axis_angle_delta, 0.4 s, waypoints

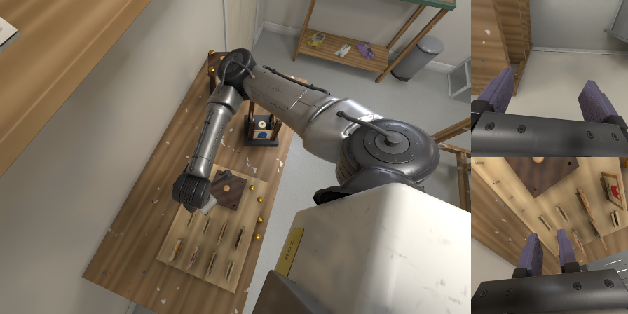R 320 -83 242, 0 -1 -100, -97 26 -1, 24. L 279 518 287, 0 0 -100, 0 100 0, 94. Base. Head -62 68. Camera 186 -50 861, 17 -33 -93, -89 -46 0

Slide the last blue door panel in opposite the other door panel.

right position: -6.7 12.7 -6.0; rotation: 0.01 0.01 1.00 14.7
left position: 0.0 0.0 0.0; rotation: -0.92 -0.38 -0.09 0.1
base: 0.0 0.0 0.0
